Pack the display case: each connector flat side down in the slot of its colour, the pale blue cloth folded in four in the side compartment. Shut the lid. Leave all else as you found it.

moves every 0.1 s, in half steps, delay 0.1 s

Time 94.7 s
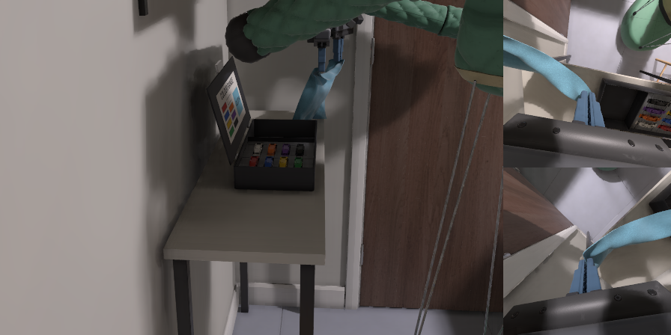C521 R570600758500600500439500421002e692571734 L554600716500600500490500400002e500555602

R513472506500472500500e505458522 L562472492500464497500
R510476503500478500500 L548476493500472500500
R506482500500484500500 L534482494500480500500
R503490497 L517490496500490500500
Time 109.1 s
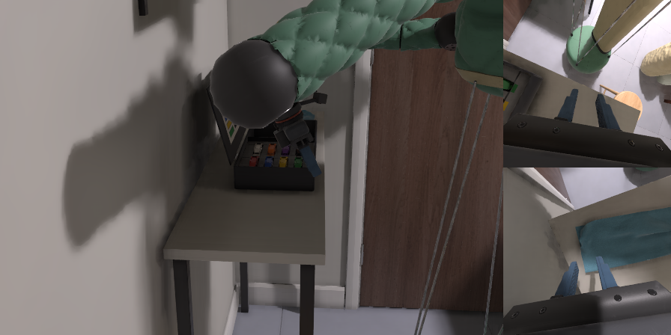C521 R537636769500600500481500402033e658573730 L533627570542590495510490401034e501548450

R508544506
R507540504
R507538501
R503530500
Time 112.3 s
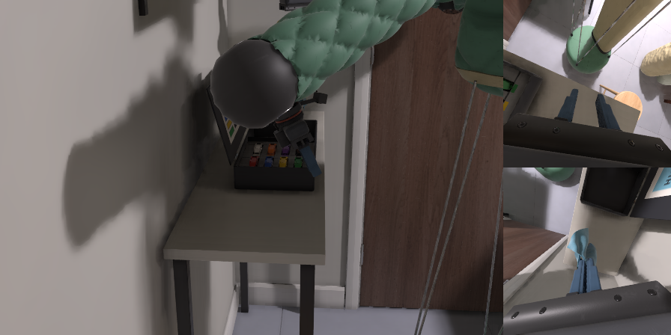C521 R535577732500600501407500464002e659547743 L533627570542590495510490401034e501548450

R497496404500524500500e468496494
R498500402497526500500e465488495
R499498405497526500500e462496492
R498498402499526502500e460494492
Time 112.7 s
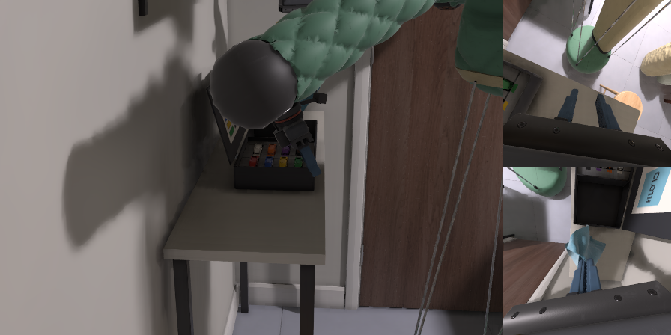C521 R533576715500600501402500479002e655544744 L533627570542590495510490401034e501548450

R498498402500524500500e457488492
R497496404500526500500e451492487
R499498405497526500500e451512480
R501500418499524502500e458502485
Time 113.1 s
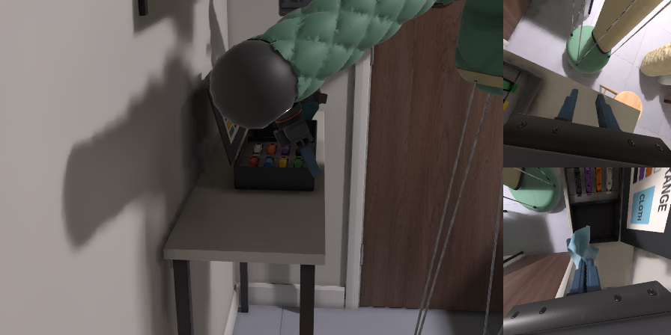C521 R532576695500600501400500497002e647542742 L533627570542590495510490401034e501548450

R503504440500520500500e468486494
R510514456500512500500e480490496
R517528470e494510495
R521532484
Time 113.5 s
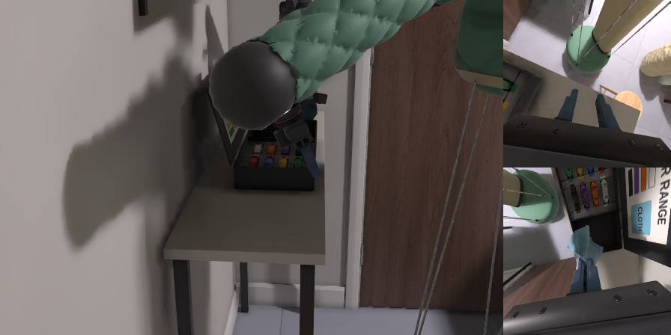C521 R532579680500600501401500511002e642541741 L533627570542590495510490401034e501548450

R521530494
R516520500
R508508499
hold
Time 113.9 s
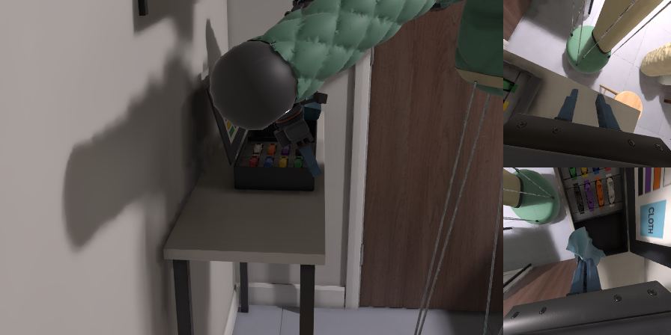C521 R535585679500600500401500511002e644545741 L533627570542590495510490401034e501548450

hold
hold
hold
hold
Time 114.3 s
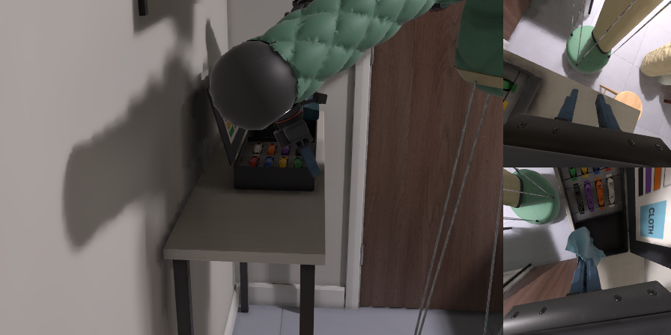C521 R535585678500600500401500511002e644545741 L533627570542590495510490401034e501548450

hold
R504498501
R503498503
hold
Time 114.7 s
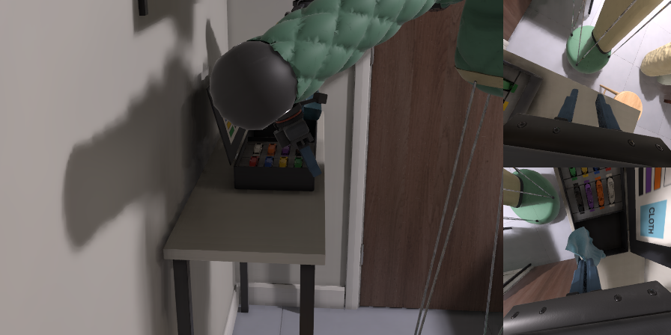C521 R535585678500600500401500511002e644545741 L533627570542590495510490401034e501548450

hold
hold
hold
hold
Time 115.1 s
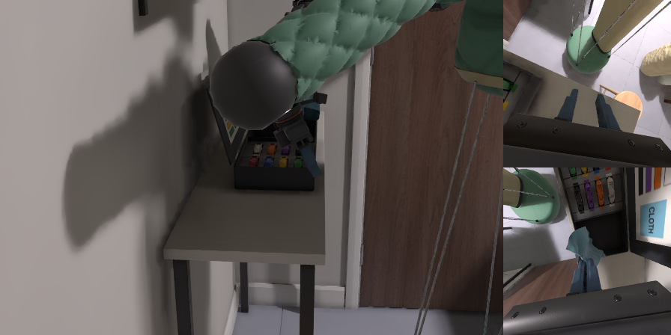C521 R535585679500600500401500511002e645545741 L533627570542590495510490401034e501548450

hold
hold
hold
hold
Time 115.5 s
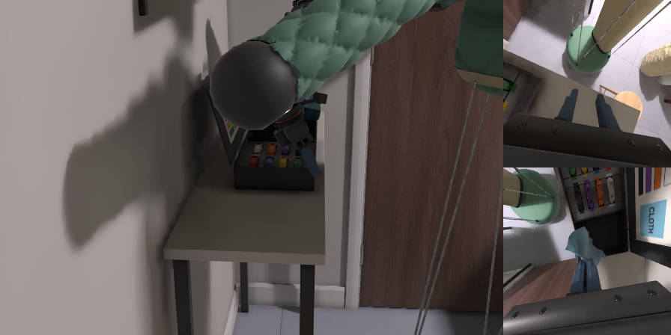C521 R535585679500600500401500511002e645545741 L533627570542590495510490401034e501548450

R505488522 L505494525502506504500
R506480549 L506492555505514509500
R506472580 L508490587510522513500
R503470602 L508488606511526517500
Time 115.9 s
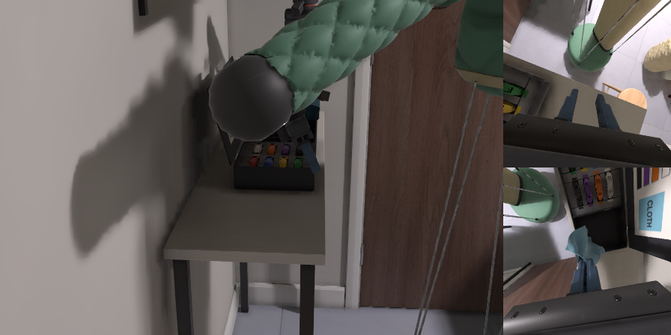C521 R536583683500600500401500511002e647543742 L534627574540592495505492400034e500553454

R496472611e527470517 L507488616510528519500
R489482613500502500500e520472514 L506488617510528519500
R480488611 L505490616510528519500
R474494612 L503490618511530517500
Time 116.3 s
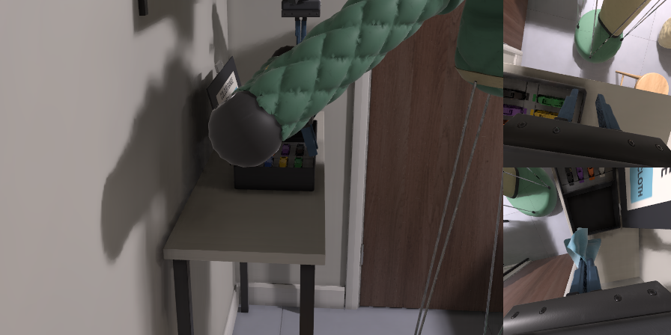C521 R534578708500600500401500512002e654537746 L535625601526596496484500401034e498571475

R471498606 L503490615509530518500
R465498604 L502492616507530516500e489544637
R454500589 L500492618506530515500e492534637
R442504572 L499494619506532515500e492524637
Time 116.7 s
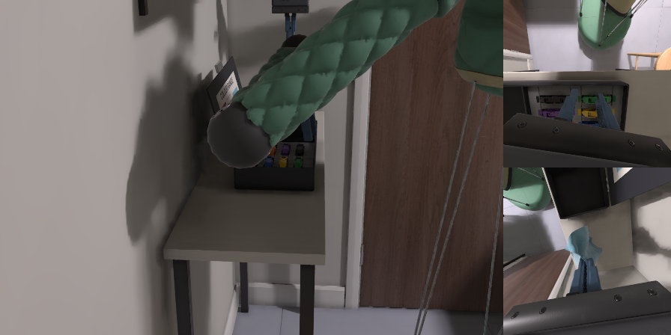C521 R529578728500600500401500512002e654535746 L535624621515599497466502406034e495582502

R432506547 L497494612504530517500e491510629
R423508529 L497494607506528515500e494504620
R419508516 L496492586505522512500
R420508509 L498494561505516509500
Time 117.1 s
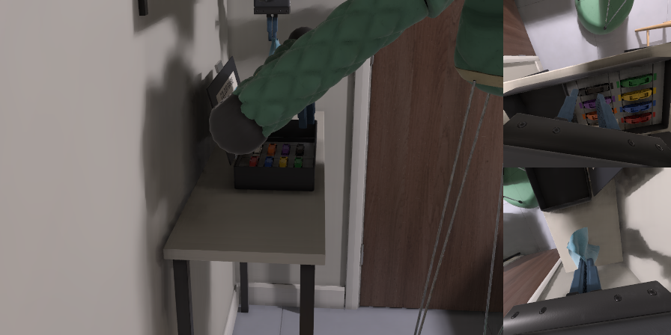C521 R513581741500600499401500512002e642533743 L535623648503600498444500417034e494585528

R431504505e415494465 L501496530
R446502502
R469500500
R488500495
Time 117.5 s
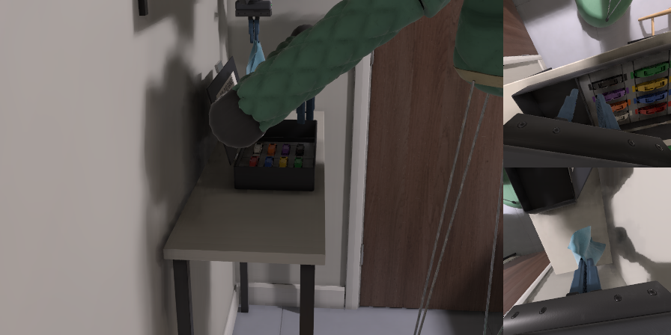C521 R500583743500600500401500512002e628532738 L535623655500600500440500420034e494584536

hold
hold
hold
hold
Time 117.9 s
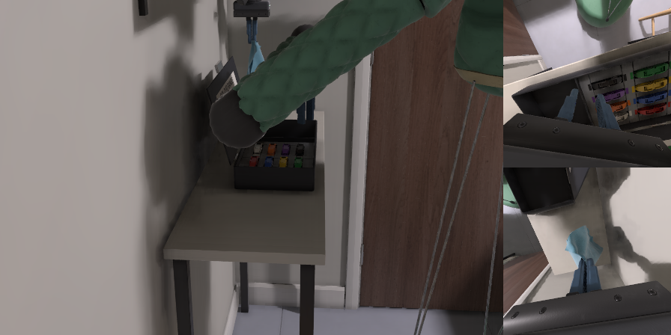C521 R499583743500600500401500512002e626532738 L535623654500600500440500420034e494584536

hold
R500496494 L500498497
hold
hold
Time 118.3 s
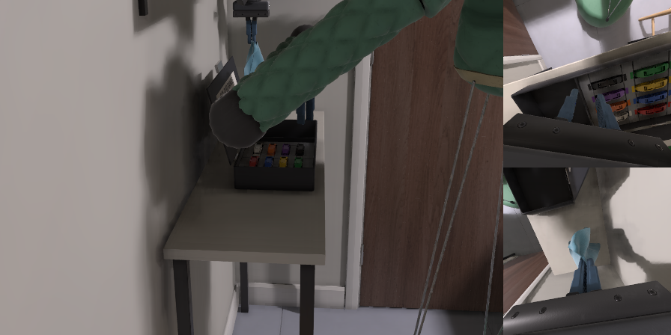C521 R498583743500600500401500512002e626532737 L534623654500600500440500420034e494584536

hold
hold
hold
hold
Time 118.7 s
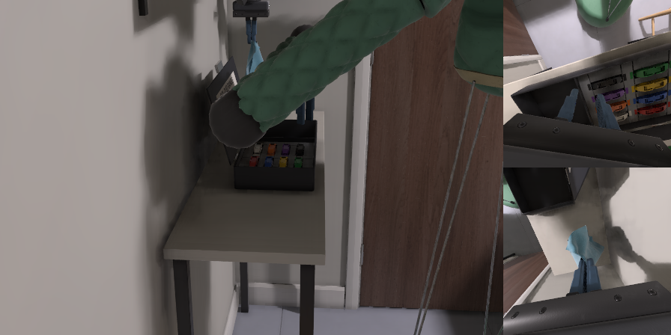C521 R498583743500600500401500512002e626532737 L534623654500600500440500420034e494584536

hold
hold
hold
hold
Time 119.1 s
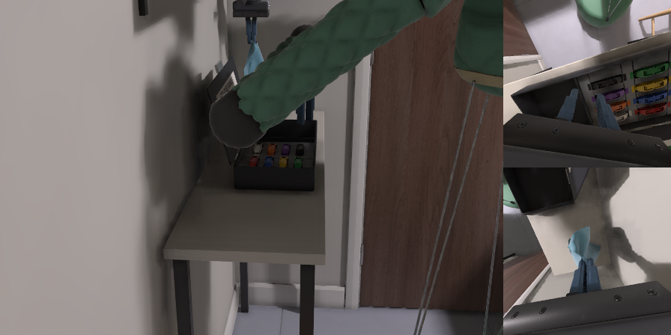C521 R498583743500600500401500512002e626532737 L534623654500600500440500420034e494584536

hold
hold
hold
hold
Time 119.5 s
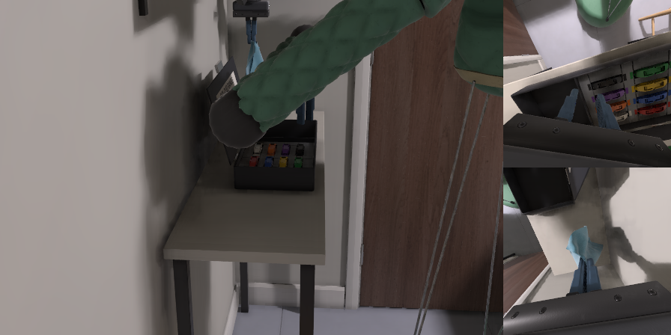C521 R498583743500600500401500512002e626532737 L534623654500600500440500420034e494584536

hold
hold
hold
hold
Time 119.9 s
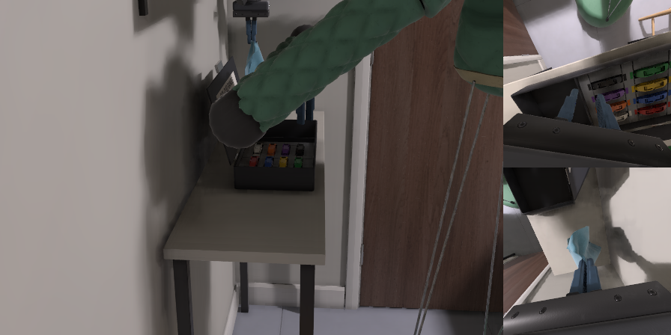C521 R498583743500600500401500512002e626532737 L534623654500600500440500420034e494584536

hold
hold
hold
hold
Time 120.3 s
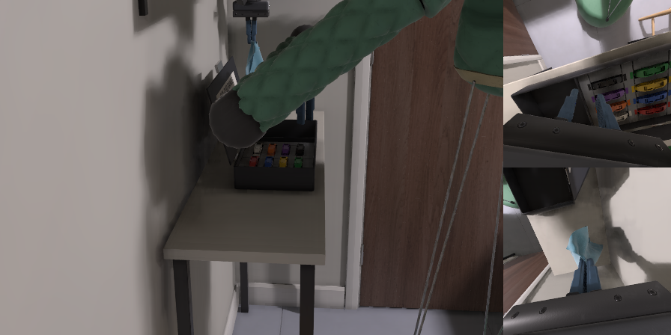C521 R498583743500600500401500512002e626532737 L534623654500600500440500420034e494584536

hold
hold
hold
hold
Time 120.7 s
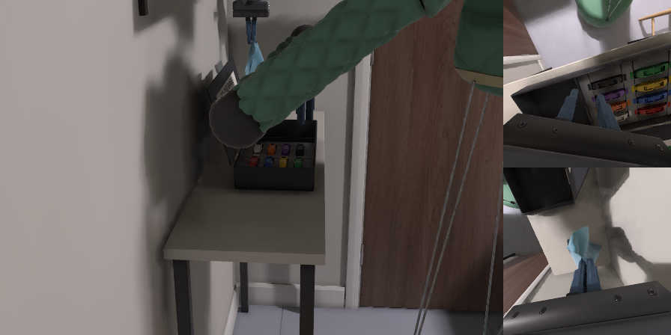C521 R498583743500600500401500512002e626532737 L534623654500600500440500420034e494584536

hold
hold
hold
hold
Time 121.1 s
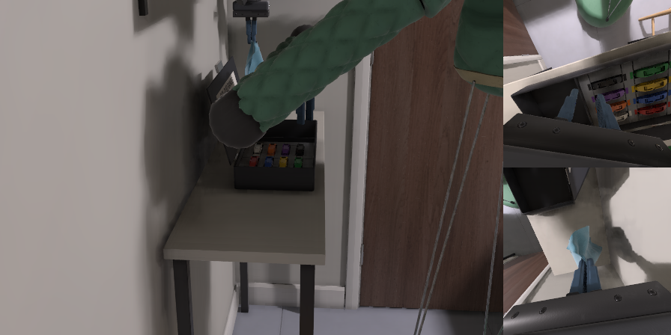C521 R498583743500600500401500512002e626532737 L534623654500600500440500420034e494584536

hold
hold
hold
hold
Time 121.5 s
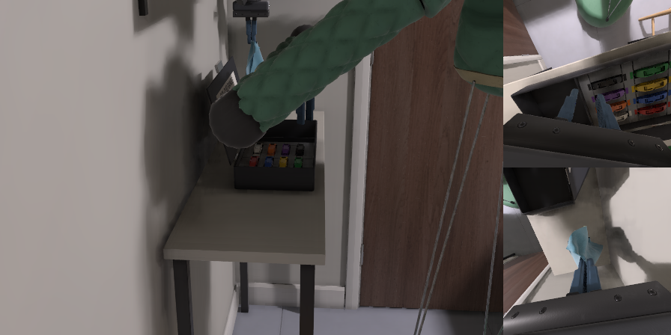C521 R498583743500600500401500512002e626532737 L534623654500600500440500420034e494584536

hold
hold
hold
hold
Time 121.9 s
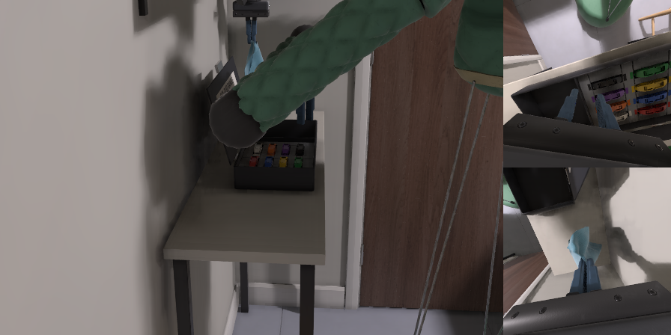C521 R498583743500600500401500512002e626532737 L534623654500600500440500420034e494584536

hold
hold
hold
hold
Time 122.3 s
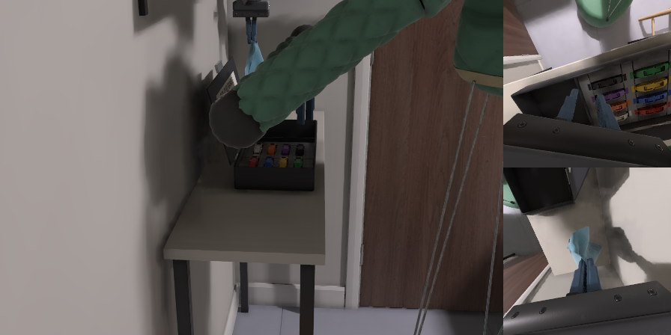C521 R498583743500600500401500512002e626532737 L534623654500600500440500420034e494584536

hold
hold
hold
hold
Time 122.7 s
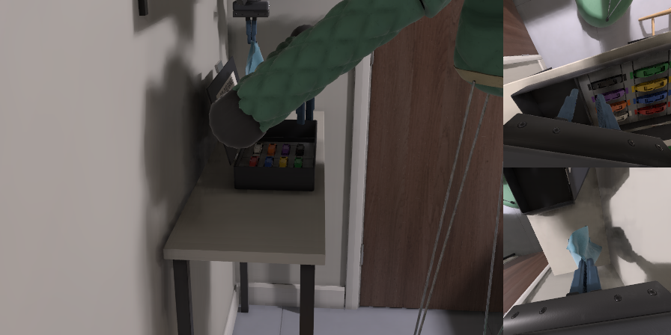C521 R498583743500600500401500512002e626532737 L534623654500600500440500420034e494584536

hold
hold
hold
hold
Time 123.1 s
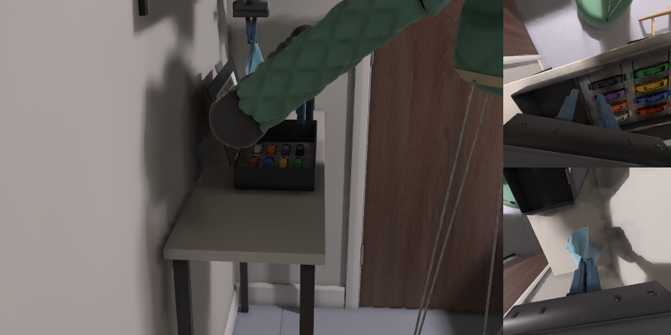C521 R498583743500600500401500512002e626532737 L534623654500600500440500420034e494584536

hold
hold
hold
hold
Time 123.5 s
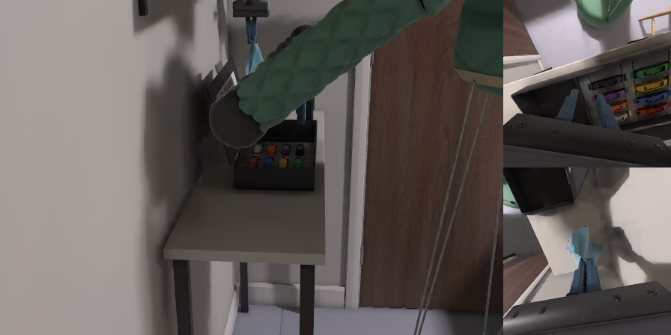C521 R498583743500600500401500512002e626532737 L534623654500600500440500420034e494584536

hold
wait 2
R504502498500508500500
R507508501500518500500
R512516502500528500500
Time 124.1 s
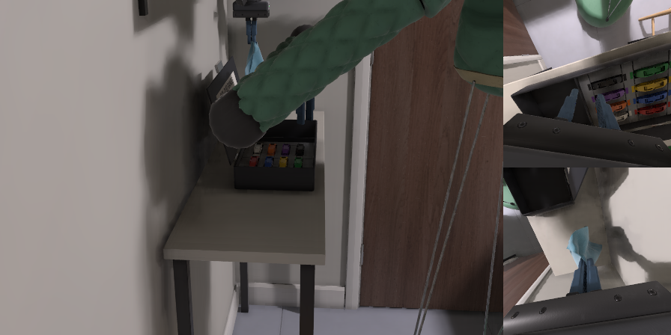C521 R499583742500600500401500516002e626532737 L534623654500600500440500420034e494584536

R514520502500534500500
R517524501500538500500
R519524503500538500500
R524528502500530500500e505518497
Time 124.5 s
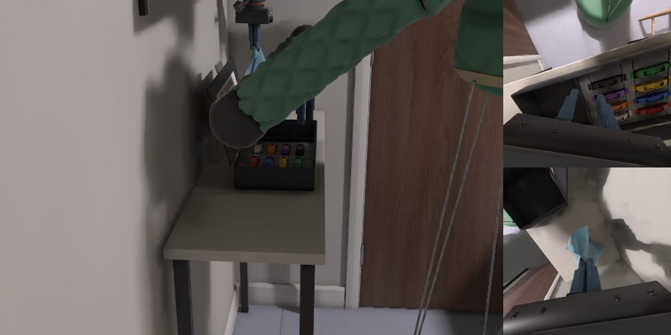C521 R501588743500600500408500539002e628536737 L534623654500600500440500420034e494584536

R533538504500522500500
R545544506500512500500
R552550507
R556554508
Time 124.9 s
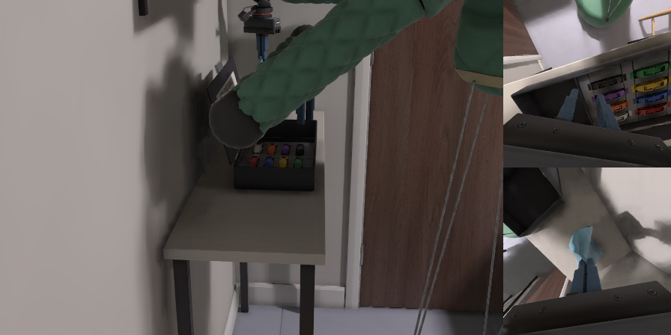C521 R508597744500600500414500551002e635540739 L534623654500600500440500420034e494584536

R557556506
R556558505e536528501
R555560507e536526501
R555564507e534528500
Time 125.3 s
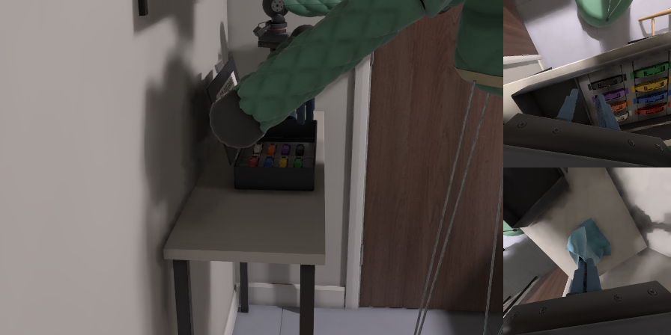C521 R520609746500600500414500551002e646546740 L534623654500600500440500420034e494584536

R556566505e534532497
R556566505e532532496
R555566507e534530494
R549562504e526528493
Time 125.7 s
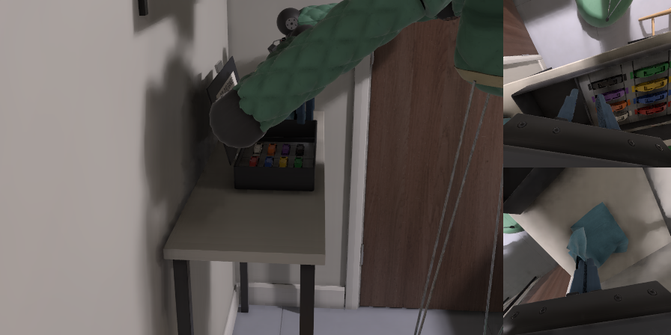C521 R530622747500600500414500551002e656551741 L534623654500600500440500420034e494584536

R543558505e519526493
R534554503e512524492
R529550503
R526546503
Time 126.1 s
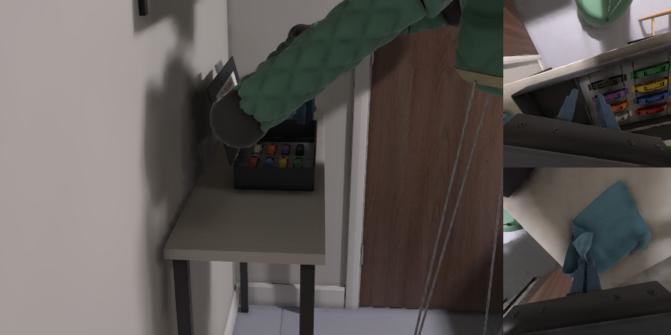C521 R539636748500600500414500551002e663556741 L535623654500600500440500420034e494584536

R524546502
R520542501
R518538500500500500532
R510520501
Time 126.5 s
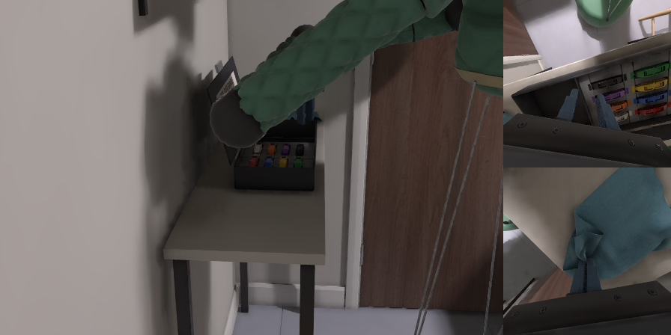C521 R544646749500600500414500551002e667560739 L535623654500600500440500420034e494584536

R504506498
hold
hold
hold
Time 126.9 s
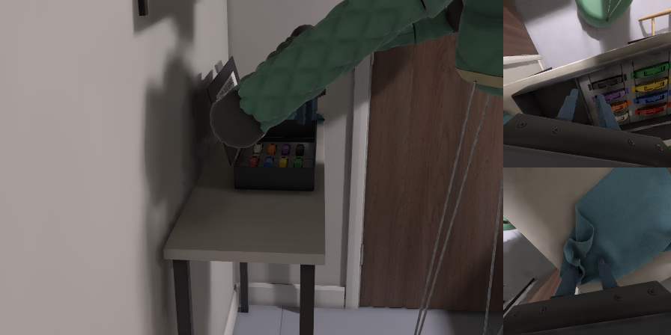C521 R545648750500600500414500551034e668561739 L535623654500600500440500420034e494584536

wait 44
R500494497
R501476496
R501458493
R501442490502494501500e492478509
R500438484500488500500e491474511
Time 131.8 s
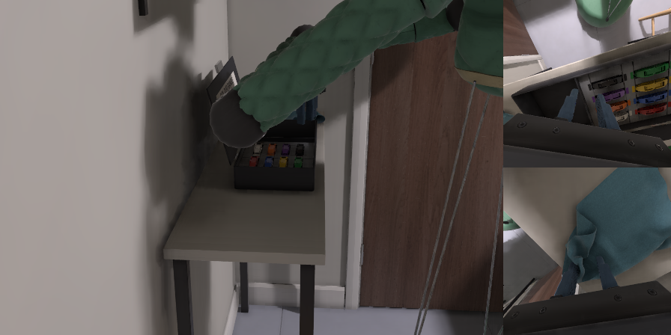C521 R545646749500600500414500551034e668560740 L534623654500600500440500420034e494584536

R500442482500478500500
R501458477500472500500
R498464477500468500500
R498468480500470500500
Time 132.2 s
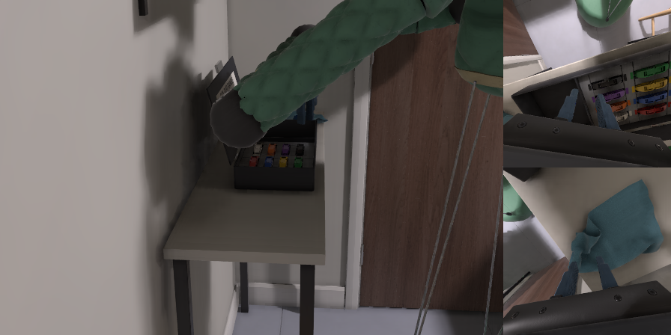C521 R545634746500600500408500538034e670555742 L535623654500600500440500420034e494584536

R500476482500476500500
R503484487500484500500
R502488491
R500492494500496500500
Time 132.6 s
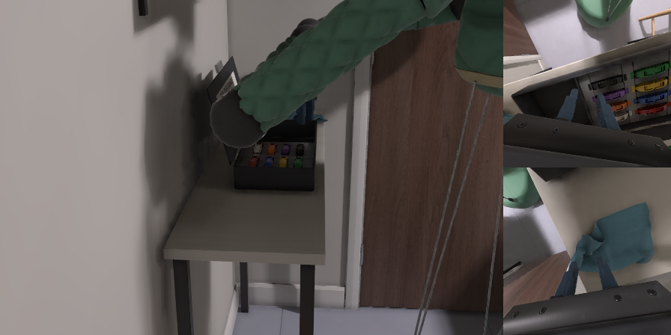C521 R545630743500600500402500522034e670553743 L534623654500600500440500420034e494584536

R500496497
hold
hold
hold
R497500497498506496494
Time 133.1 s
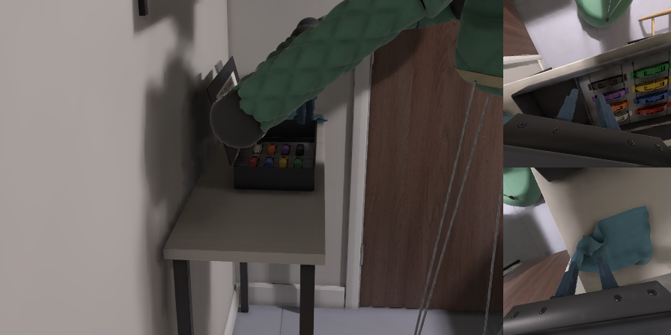C521 R544629743500600500402500520034e670552743 L534623654500600500440500420034e494584536

R494504498495514491500
R488508498493524486500
R484510500492528485500
R484512500490530484500e439510483
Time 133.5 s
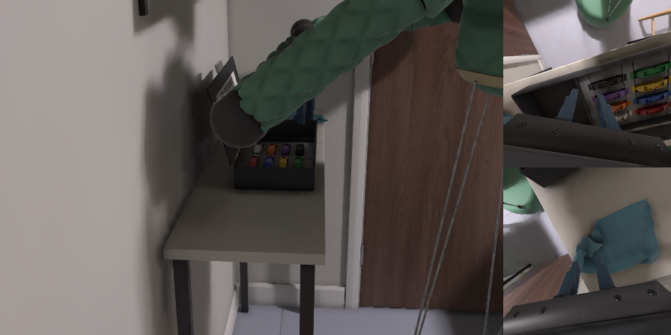C521 R543631743506600496405507532028e666554742 L534623654500600500440500420034e494584536

R484512500490532481500
R484512500491534482500
R484512497490534484500
R486512498490532484500
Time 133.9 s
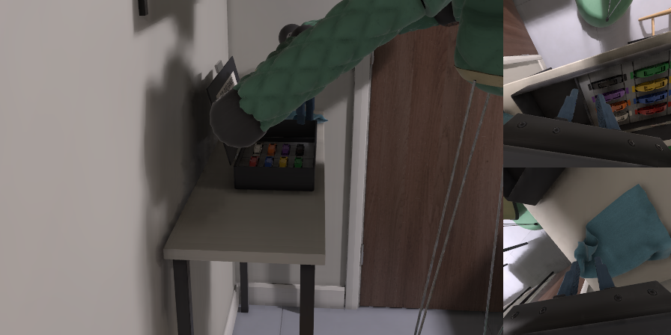C521 R539634743516598485417522552028e656556739 L534623654500600500440500420034e494584536

R484512500490532481500
R484512500490532481500
R486510498491532482500
R491510498493526486500
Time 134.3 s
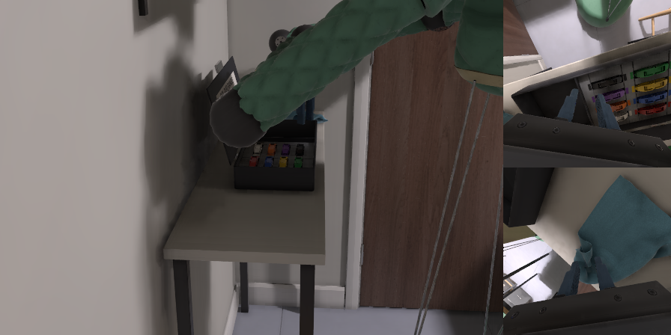C521 R536637744523594474432535565028e646559735 L534623654500600500440500420034e494584536

R495510493495518491500
R502520491497510495500
R505530488
R509534486e479514485
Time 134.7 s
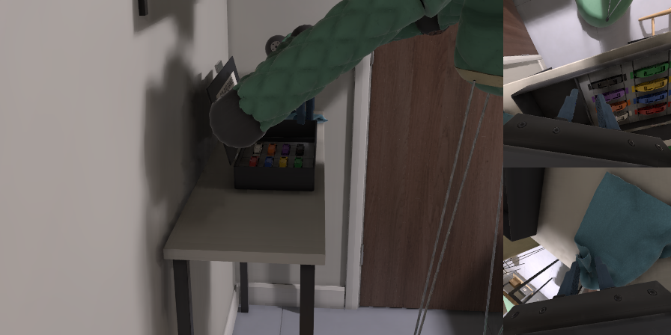C521 R535640743526591466445542572028e642561732 L534623654500600500440500420034e494584536

R509528486
R506516492
hold
R501496498
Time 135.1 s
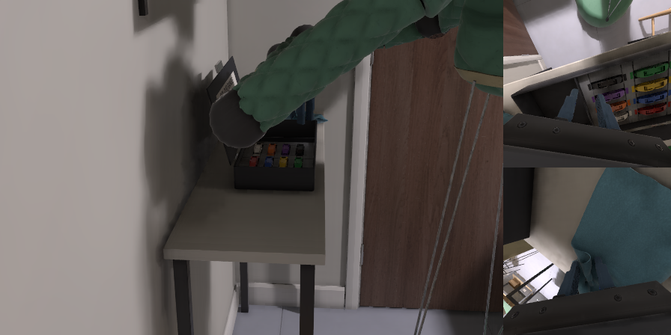C521 R536647741526590466445543572028e642563731 L534623654500600500440500420034e494584536

R503496497500500500490
R501496498500500500490
R501498498500500500490
R501498498500500500491
